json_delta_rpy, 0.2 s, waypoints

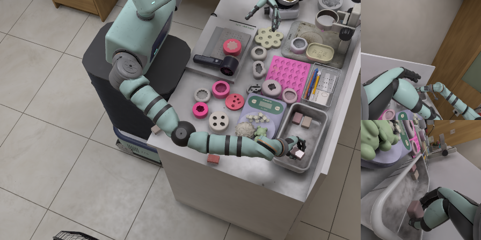R 774 -201 67, 51 -4 -86, 25 96 11, 27, tips 14 19 105, 18 58 105, 3 59 105. L 515 71 395, -12 -92 -37, -99 12 2, 81, tips 13 10 103, 18 -89 104, 3 -89 105. Camera 769 -886 1547, -27 39 -88, 91 41 -10

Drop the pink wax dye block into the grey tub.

{"right": {"position": {"x": 3.2, "y": 0.5, "z": -24.9}, "rotation": {"roll": 0.0, "pitch": -0.1, "yaw": 0.0}, "grip": 0.16, "thumb": {"thumb_x": 1.2, "thumb_y": 16.2, "thumb_z": -3.7}, "index": {"index_x": -0.5, "index_y": -10.3, "index_z": -2.5}, "middle": {"middle_x": 0.1, "middle_y": -5.6, "middle_z": -1.5}}, "left": {"position": {"x": 0.1, "y": -0.1, "z": 0.1}, "rotation": {"roll": 0.0, "pitch": -0.1, "yaw": 0.0}}}
